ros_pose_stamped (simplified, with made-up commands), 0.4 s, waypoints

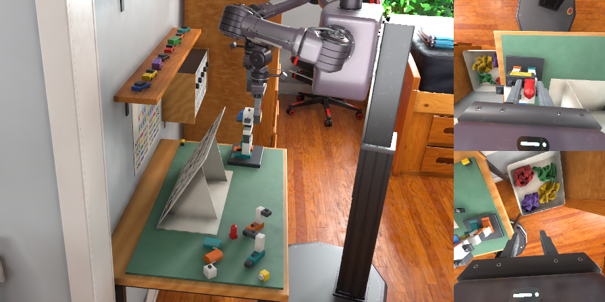R 457 -311 250, 0 0 -100, 5 -100 0, 44. L 351 -59 225, -1 0 -100, -16 99 0, 32. Base. Camera -101 1713 954, 27 -85 -45, -94 -32 4
right_pose: {position: {x: 0.4571, y: -0.3112, z: 0.2504}, orientation: {x: 1.000, y: 0.025, z: 0.001, w: 0.002}}
right_gripper: {position: 0.0438}
left_pose: {position: {x: 0.3510, y: -0.0592, z: 0.2251}, orientation: {x: 0.079, y: -0.997, z: 0.002, w: 0.003}}
left_gripper: {position: 0.0317}
base: {forward: 0.0000, left: 0.0000, turn_left: 0.000}

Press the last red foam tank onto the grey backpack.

right_pose: {position: {x: 0.4570, y: -0.3115, z: 0.2499}, orientation: {x: 1.000, y: 0.024, z: 0.000, w: 0.002}}
left_pose: {position: {x: 0.3509, y: -0.0595, z: 0.2307}, orientation: {x: 0.085, y: -0.996, z: 0.000, w: 0.000}}
base: {forward: 0.0002, left: 0.0004, turn_left: 0.000}
